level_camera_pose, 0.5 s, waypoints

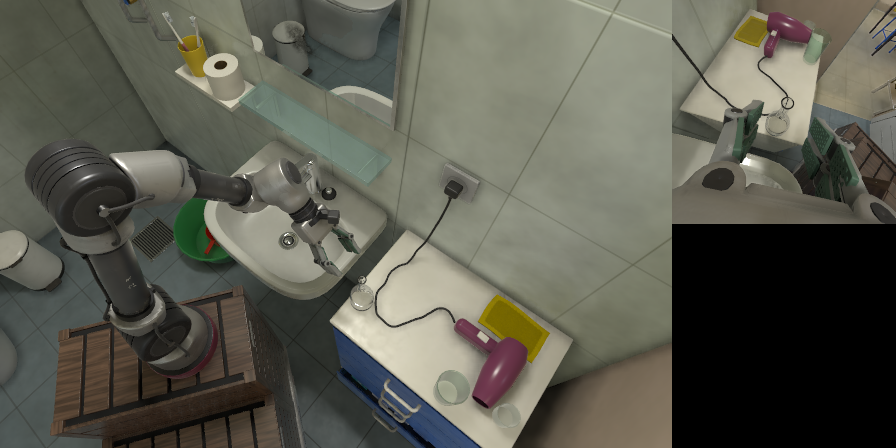R -33 914 416, 51 76 -41, -62 0 -78, 62. Camera 1112, -4 87 49, 100 5 0
R492728354551576459438500422062

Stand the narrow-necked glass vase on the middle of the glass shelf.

R501748346551576460437501422063
